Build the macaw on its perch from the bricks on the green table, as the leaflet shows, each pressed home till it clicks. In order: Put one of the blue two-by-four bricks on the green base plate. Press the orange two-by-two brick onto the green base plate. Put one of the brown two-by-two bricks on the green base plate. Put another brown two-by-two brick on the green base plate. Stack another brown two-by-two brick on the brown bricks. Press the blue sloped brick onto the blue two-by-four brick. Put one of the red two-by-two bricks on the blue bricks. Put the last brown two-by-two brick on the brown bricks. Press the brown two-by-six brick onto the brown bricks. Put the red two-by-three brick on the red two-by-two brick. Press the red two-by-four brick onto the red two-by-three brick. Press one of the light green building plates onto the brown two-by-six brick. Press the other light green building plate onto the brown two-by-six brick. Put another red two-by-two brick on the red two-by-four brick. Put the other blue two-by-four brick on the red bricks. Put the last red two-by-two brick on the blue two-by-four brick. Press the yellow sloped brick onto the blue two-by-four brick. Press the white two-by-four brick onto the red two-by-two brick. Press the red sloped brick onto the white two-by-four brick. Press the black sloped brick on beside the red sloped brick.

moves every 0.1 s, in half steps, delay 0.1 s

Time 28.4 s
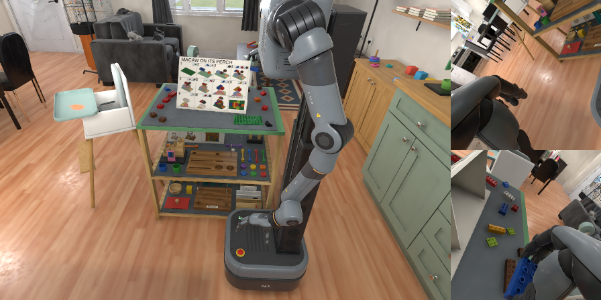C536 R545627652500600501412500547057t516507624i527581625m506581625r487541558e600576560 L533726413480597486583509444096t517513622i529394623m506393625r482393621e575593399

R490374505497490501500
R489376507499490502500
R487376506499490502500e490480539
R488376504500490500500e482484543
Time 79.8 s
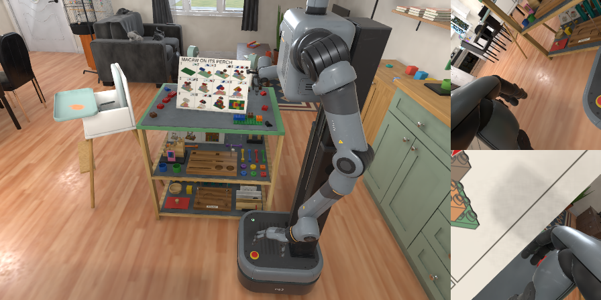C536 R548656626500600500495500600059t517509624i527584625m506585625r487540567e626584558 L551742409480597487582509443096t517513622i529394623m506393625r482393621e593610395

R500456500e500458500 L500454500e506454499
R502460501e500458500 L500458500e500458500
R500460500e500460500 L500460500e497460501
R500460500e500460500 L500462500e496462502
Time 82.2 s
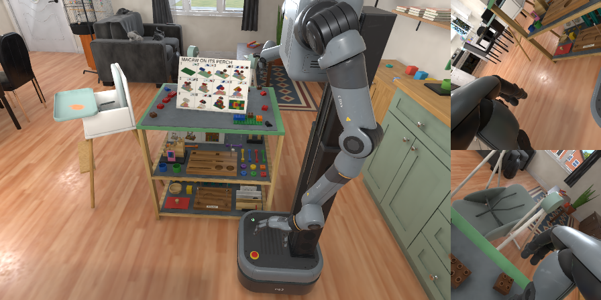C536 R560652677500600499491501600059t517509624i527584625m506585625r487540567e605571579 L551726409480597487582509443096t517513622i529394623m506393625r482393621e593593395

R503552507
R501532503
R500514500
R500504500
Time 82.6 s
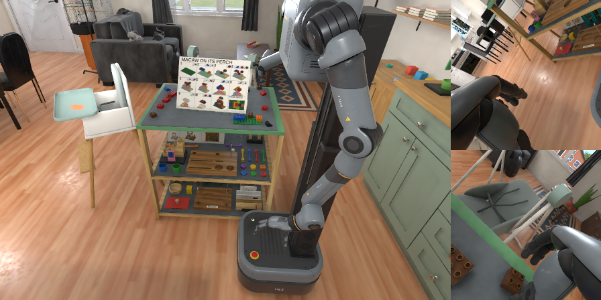C536 R560664679500600500490500599059t517509624i527584625m506585625r487540567e595576580 L551726409480597487582509443096t517513622i529394623m506393625r482393621e593593395

hold
hold
R500508504500498500500t500503500i500499500m500497500
R499518509t500505500i500497500m500495500
R497524508t500505500m500495500
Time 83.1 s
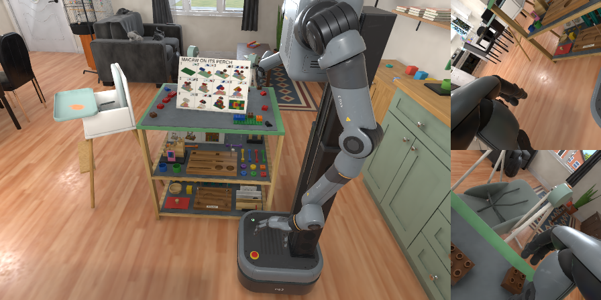C536 R560665679500600500489500599058t517509624i527584625m506584625r487540567e594577580 L551726409480597487582509443096t517513622i529394623m506393625r482393621e593593395

R498528503t500504500i500496500m500495500
R499526502t500504500i500495500m500495500
R498520499t500504500m500495500
R500510500t500504500i499494500m500495500
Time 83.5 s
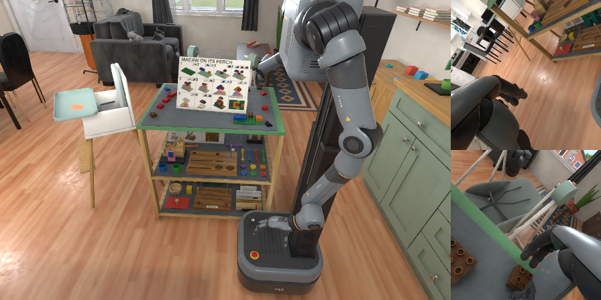C536 R560670681500600500489500599047t517515624i526579625m506577625r487540567e587579581 L551726409480597487582509443096t517513622i529394623m506393625r482393621e593593395

R501504498t500504500i499494500m500495500
Rt500504500i499493500m500495500
Rt500504500i499493500m500495500
Rt500504500i499493500m500495500
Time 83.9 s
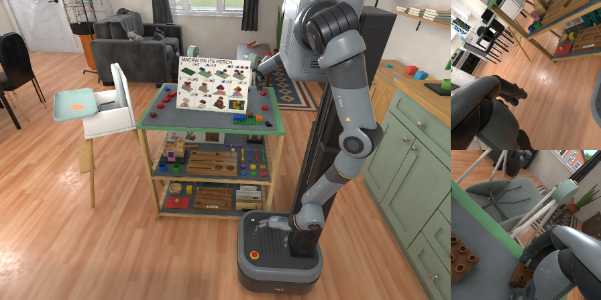C536 R560672681500600500489500599036t517519624i526572625m506571625r487540567e585579581 L551726409480597487582509443096t517513622i529394623m506393625r482393621e593593395

Rt500504500i499493500m500495500
Rt499500500i500497499m500494500
Rt500507499i500495499m500497499
Rt502520495i499490497m500493496r500500497
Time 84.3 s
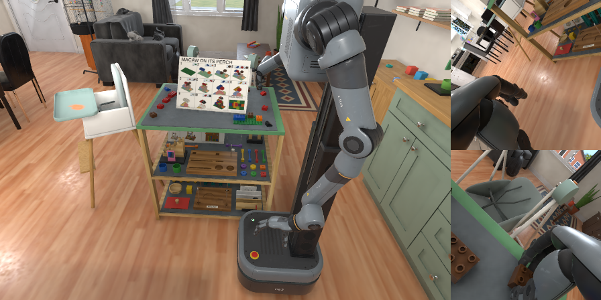C536 R560672681500600500489500599029t517521624i525566625m506566625r487540567e585579581 L551726409480597487582509443096t517513622i529394623m506393625r482393621e593593395

R500498500t503531490i499485495m500489494
R500486500t503532489i499484494m500487494r500500497
R501470503t504532489i499482494m500485494r500500497
R500444507r500500497
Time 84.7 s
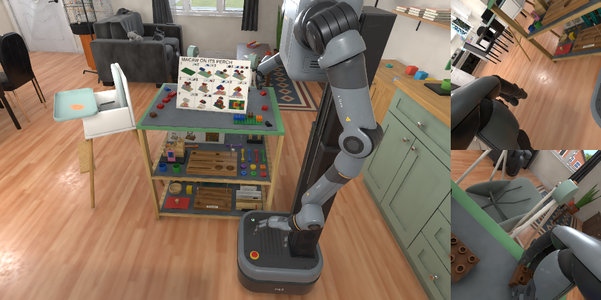C536 R560671681500600500489500599025t516523623i525565625m506566624r487540564e587579581 L551726409480597487582509443096t517513622i529394623m506393625r482393621e593593395

R498420515r500500497
R495400530500498500500r500500497
R492390540499494502500e529436532
R488388542499484502500r500501497
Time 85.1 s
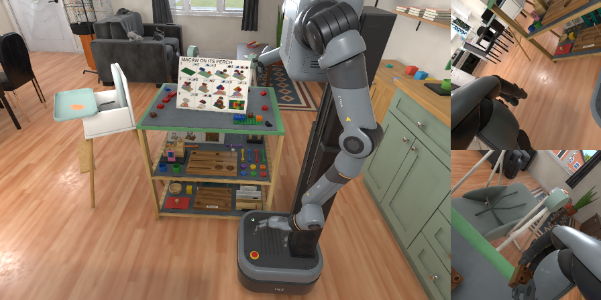C536 R560655684501600500489500599025t516524623i525565625m506566624r487540560e596572583 L551726409480597487582509443096t517513622i529394623m506393625r482393621e593593395

R484390540500474500500
R479392529500466500500
R471394517500462500500r500501499
R455406493500460500500
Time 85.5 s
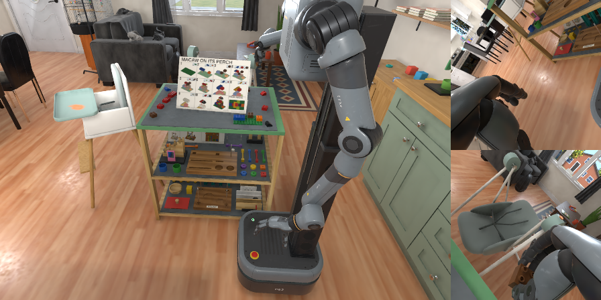C536 R556631692500600501472500596025t516524623i525565625m506566624r487541557e600557590 L551726410480597487582509443096t517513622i529394623m506393625r482393621e593593395

R443420471498456499500
R436438451498454499500
R433454437499454502500
R435468431499454502500
